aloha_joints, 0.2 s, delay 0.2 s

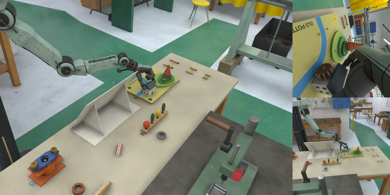R joints 26 34 64 -4 -46 -49, 764 -371 88, 12 -63 -77, 98 19 0, 60, tips 19 2 149, 20 110 150, 8 52 89, -14 48 79. Torso joints 720. Base. Camera -324 -1347 1121, 58 53 -62, 71 -69 8
[0.457, 0.587, 1.123, -0.064, -0.800, -0.861, 0.52, 0.019, 0.002, 0.149, 0.020, 0.110, 0.150, 0.008, 0.052, 0.089, -0.014, 0.048, 0.079, 0.720, 0.000, 0.000, 0.000]

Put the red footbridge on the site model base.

[0.450, 0.583, 1.222, -0.067, -0.905, -0.855, 0.52, 0.019, 0.002, 0.149, 0.020, 0.110, 0.150, 0.008, 0.052, 0.090, -0.014, 0.049, 0.079, 0.720, 0.000, 0.000, 0.000]
